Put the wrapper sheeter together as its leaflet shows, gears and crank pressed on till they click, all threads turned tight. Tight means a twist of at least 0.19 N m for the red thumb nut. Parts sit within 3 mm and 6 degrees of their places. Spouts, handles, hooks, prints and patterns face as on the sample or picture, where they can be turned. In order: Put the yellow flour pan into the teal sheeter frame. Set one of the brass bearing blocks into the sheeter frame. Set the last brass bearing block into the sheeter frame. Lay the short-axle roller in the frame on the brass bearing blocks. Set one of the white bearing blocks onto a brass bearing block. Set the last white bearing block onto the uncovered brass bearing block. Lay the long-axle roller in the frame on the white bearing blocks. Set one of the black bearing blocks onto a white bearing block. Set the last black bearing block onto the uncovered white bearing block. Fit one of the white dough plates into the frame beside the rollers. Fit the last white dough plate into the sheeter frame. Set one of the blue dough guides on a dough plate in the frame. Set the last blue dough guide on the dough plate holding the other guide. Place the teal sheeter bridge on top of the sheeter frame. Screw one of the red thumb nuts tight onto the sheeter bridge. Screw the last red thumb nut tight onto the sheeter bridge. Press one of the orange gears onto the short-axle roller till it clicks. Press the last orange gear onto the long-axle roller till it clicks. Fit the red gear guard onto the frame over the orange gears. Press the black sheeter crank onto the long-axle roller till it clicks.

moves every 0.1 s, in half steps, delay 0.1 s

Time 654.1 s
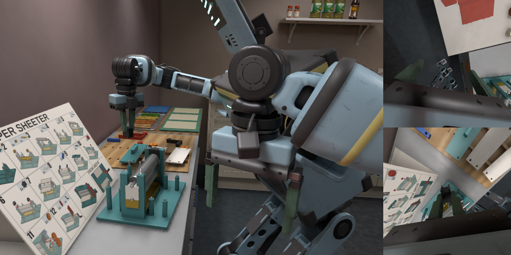C515 R448568481500600500569500572020e470527554 L526558344500600500414500551110e592534319

R530504399498472499500
R530506399498472499500
R527504400499472502500
R527504400499472502500
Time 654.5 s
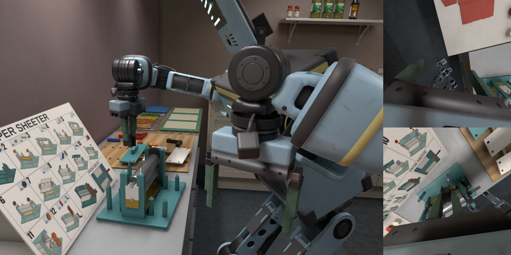C515 R455569456501600500550499586020e465526529 L526558344500600500414500551110e592534319

R530504399498472499500
R530504399498472499500
R529504401498472499500
R527504411500476500500
